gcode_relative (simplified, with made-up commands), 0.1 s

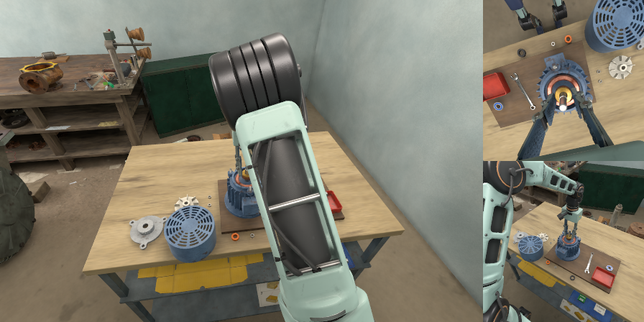R 574 40 183, -1 -1 -100, 1 100 -1, 37. Base. Head -7 40. Camera 4 125 710, 76 -9 -65, -11 -99 0

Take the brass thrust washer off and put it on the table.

G91 G1 X-0.1 Y-0.1 Z10.7 A0.0 B0.0 C0.0 S1.1
